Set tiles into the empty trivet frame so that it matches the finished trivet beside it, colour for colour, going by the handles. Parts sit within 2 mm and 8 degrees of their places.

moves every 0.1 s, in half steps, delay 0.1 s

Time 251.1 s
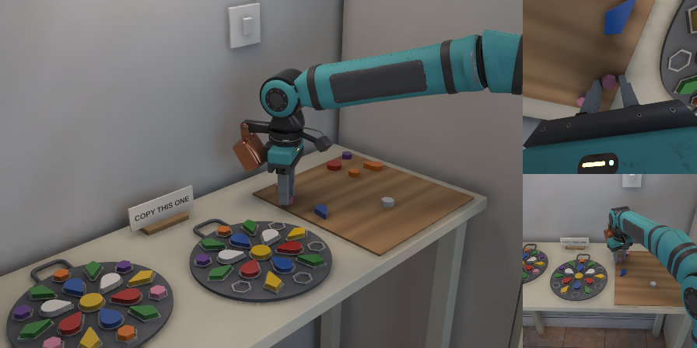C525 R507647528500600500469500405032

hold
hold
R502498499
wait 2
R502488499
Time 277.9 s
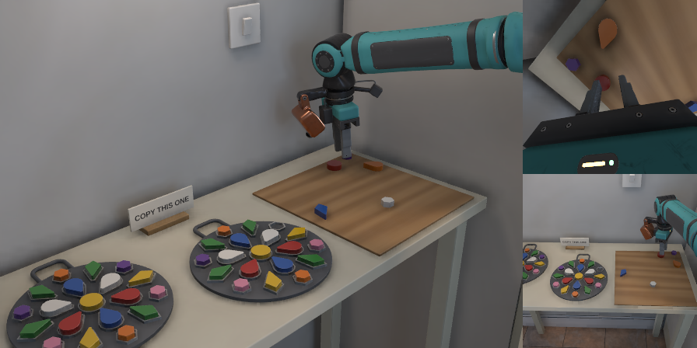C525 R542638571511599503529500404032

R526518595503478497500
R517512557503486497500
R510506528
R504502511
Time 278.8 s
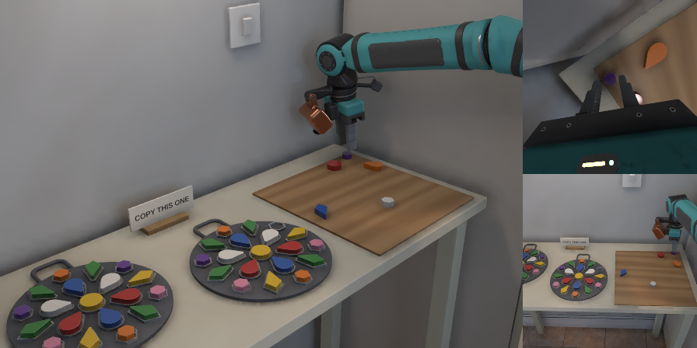C525 R547641587513599506540500408032

hold
R501504498
R501512498
R501522498
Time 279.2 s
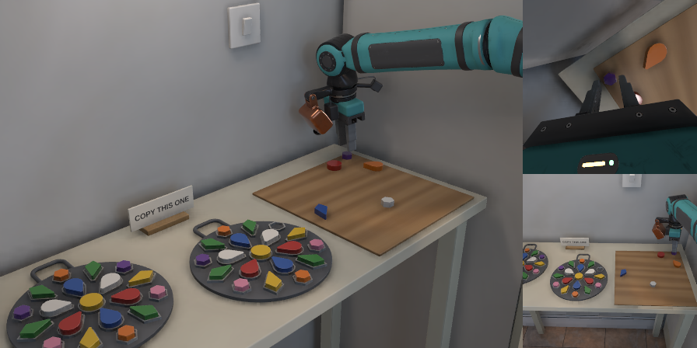C525 R547641587513599506541500409032

R501526498
R501522498
R503516499
hold
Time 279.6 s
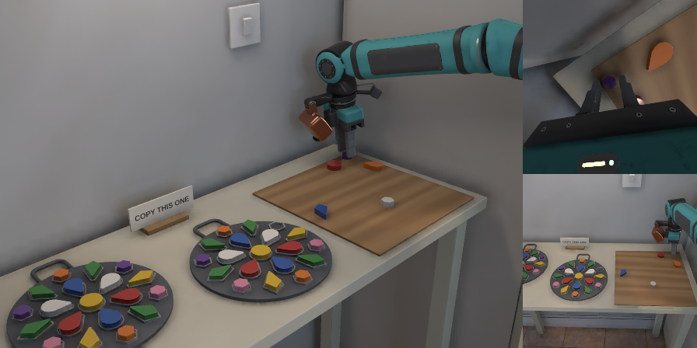C525 R546646587513599506541500409032

hold
hold
R500498500500500500468
hold
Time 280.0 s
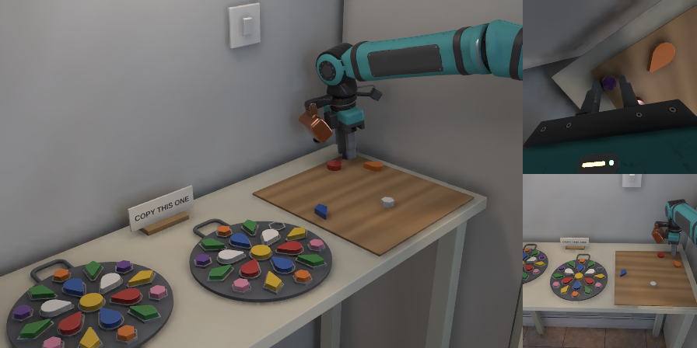C525 R547646587513599506541500409032

hold
R501498498
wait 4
R501498498
hold
hold
R501490498
R502480496
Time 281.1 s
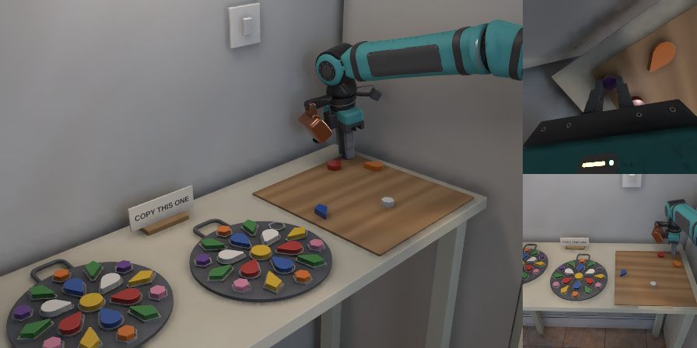C525 R546646587513599506541500409022

R498462490
R492450479
R477450453500496500500
R460460423500492500500
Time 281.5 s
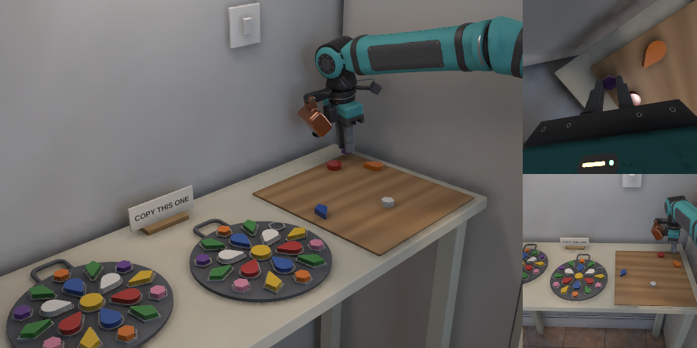C525 R546641585513599506541500409022

R444474391500488500500
R431486368500486500500
R428494357500486500500
R425496353500486500500
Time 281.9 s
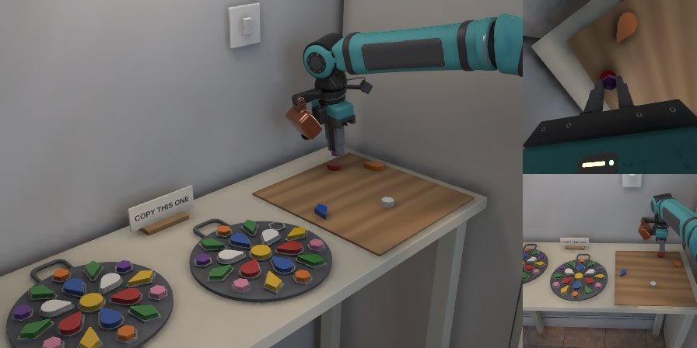C525 R537637568513599507547500412022

R424498351500486500500
R424498351499484502500
R424498350499484502500
R425500352497484501500
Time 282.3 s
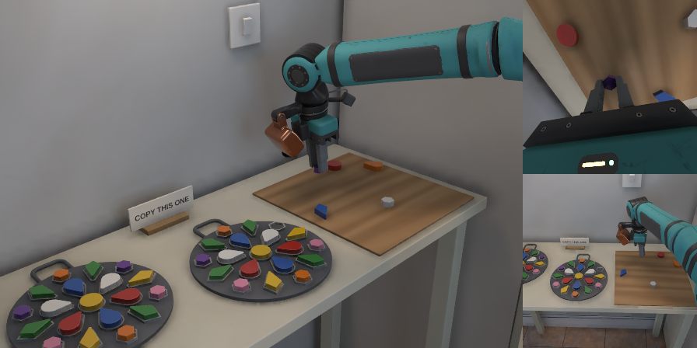C525 R524637545512599509554501416022

R425502352497486501500
R424506353497484501500
R425512355499484502500
R429516362499484502500
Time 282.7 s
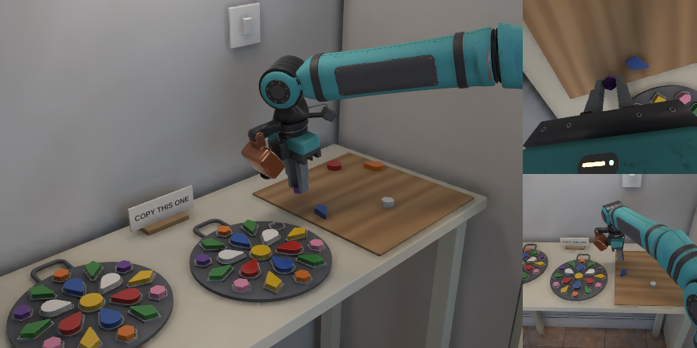C525 R512638521512599509561500421022

R441518384499488502500
R455518410499490502500
R473512445
R488506471
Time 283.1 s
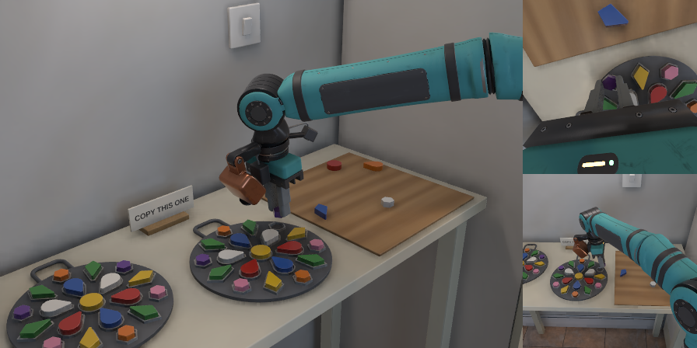C525 R502641503511599510567500425022

R498502490
hold
hold
hold
hold
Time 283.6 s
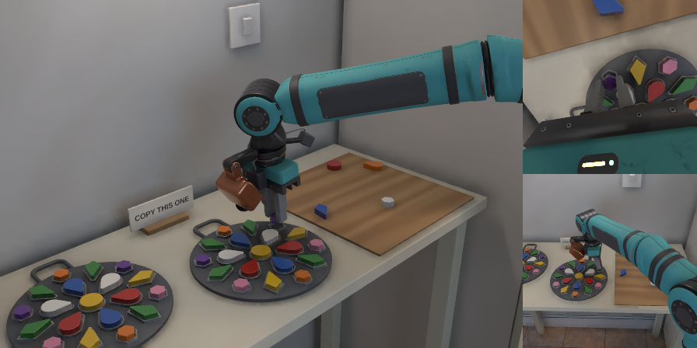C525 R501642500510599510567500426022

hold
hold
R503496500
hold
R504496501
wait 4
R503502500500498500500
R503508500
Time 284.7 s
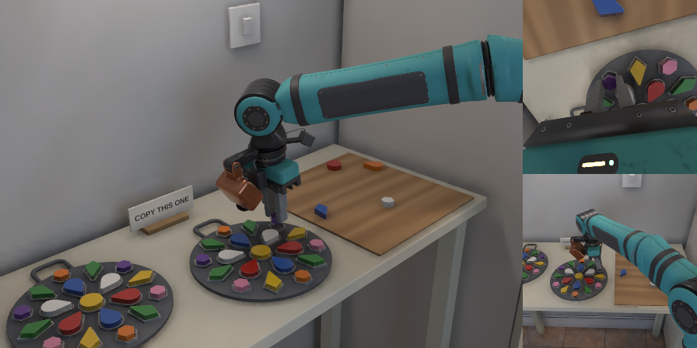C525 R501642500510599510567500426022

R503512500
R503514500
R503514500
R503512500
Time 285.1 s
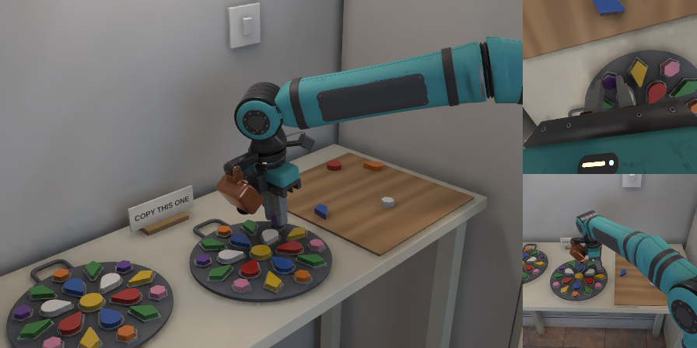C525 R501644500510599510568500426022

R503510500
R503506500
hold
hold
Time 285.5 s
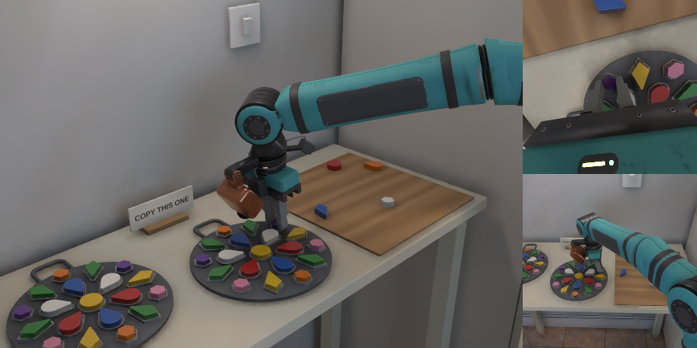C525 R501646501510599510568500426022

R503500500500500500514
R503498500500500500507
hold
hold
